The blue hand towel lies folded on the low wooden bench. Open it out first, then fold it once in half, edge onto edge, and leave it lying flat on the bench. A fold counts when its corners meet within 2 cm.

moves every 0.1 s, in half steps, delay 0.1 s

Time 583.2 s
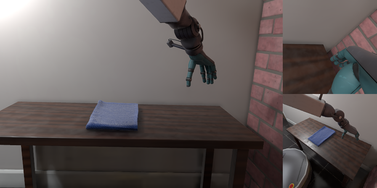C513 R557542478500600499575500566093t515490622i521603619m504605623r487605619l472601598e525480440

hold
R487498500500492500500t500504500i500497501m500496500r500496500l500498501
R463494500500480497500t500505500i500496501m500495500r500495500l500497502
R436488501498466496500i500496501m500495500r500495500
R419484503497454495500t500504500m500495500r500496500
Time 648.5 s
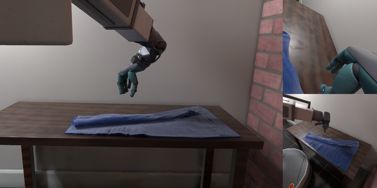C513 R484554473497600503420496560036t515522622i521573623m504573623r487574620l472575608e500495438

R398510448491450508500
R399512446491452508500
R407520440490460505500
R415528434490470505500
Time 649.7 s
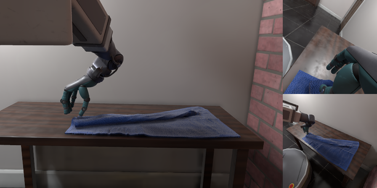C513 R443565442493599487401495512036t515522622i521573623m504573623r487574620l472575608e469504429

R497520497498494499500
R494538495500488497500
R495540496
R500530497
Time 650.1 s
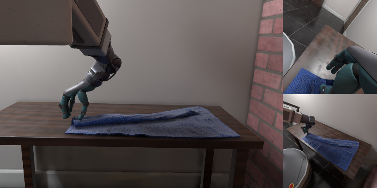C513 R442570442495599486400496507036t515522622i521573623m504573623r487574620l472575608e468507430

R501518498
R500506500498500499500
hold
hold
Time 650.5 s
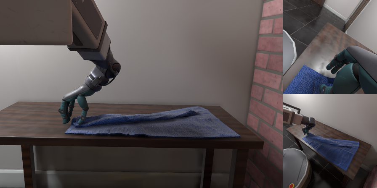C513 R442573441496599486400497507036t515522622i521573623m504573623r487574620l472575608e467510431

hold
hold
hold
R502498501t501500500
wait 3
Rt501515500i501493500m500498500r500499500
Rt503524497i501492500
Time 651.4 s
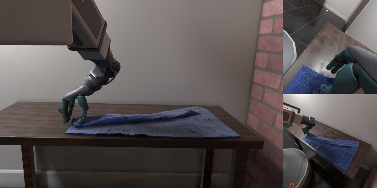C513 R442573442496599486400497507036t515522622i521573623m504573623r487574620l472575608e467510431

Rt503524496i501491499
Ri500489498
Ri499489498
Ri499491498
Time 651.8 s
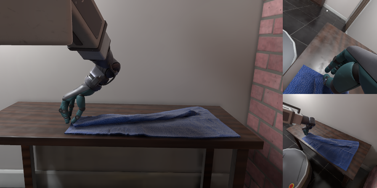C513 R442573442496599486400497507005t518547619i522562622m504572623r487573620l472575608e467510431

Ri499490497
Ri499490497
hold
hold
